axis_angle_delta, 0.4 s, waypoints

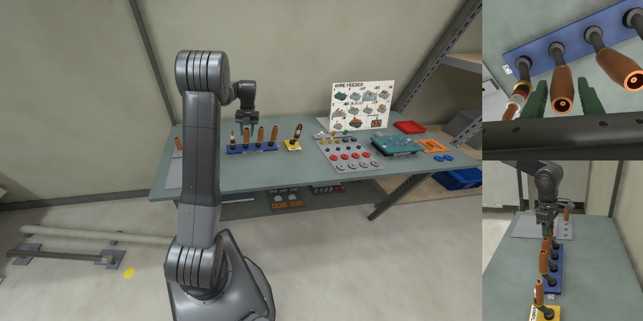R 495 -409 128, -1 0 -100, -63 -77 0, 41. Base. Camera -97 -42 620, 62 -35 -70, -49 -87 0

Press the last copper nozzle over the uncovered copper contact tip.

position: 0.2 0.3 5.5; rotation: 0.07 0.26 0.96 0.3
base: 0.0 0.0 0.0
